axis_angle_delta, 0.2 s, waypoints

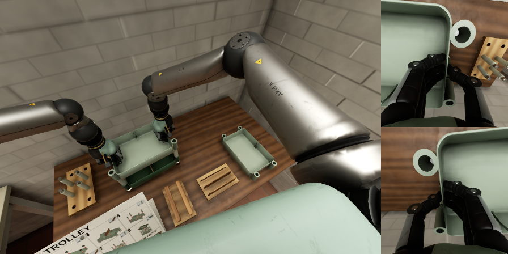R 565 -20 222, 1 0 -100, -26 97 0, 0, tips 0 -8 144, 23 5 146, 0 5 146, -23 5 146. L 499 227 220, 1 0 -100, -26 97 -1, 0, tips 0 8 144, 23 -6 146, 0 -6 146, -23 -5 146. Base. Camera 130 -19 830, 59 -17 -79, -28 -96 0

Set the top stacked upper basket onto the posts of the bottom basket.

right position: 0.0 0.0 0.0; rotation: -0.45 -0.61 -0.65 0.2; thumb: 0.0 3.7 -2.8; index: 0.0 -1.9 -1.0; middle: 0.0 -2.5 -1.4; ring: 0.0 -2.4 -1.5
left position: 0.0 -0.1 0.0; rotation: 0.56 -0.50 -0.66 0.1; gripper: 0.1; thumb: 0.0 -3.7 -2.8; index: 0.0 2.3 -1.3; middle: 0.0 2.3 -1.3; ring: 0.0 2.2 -1.3
base: 0.0 0.0 0.0
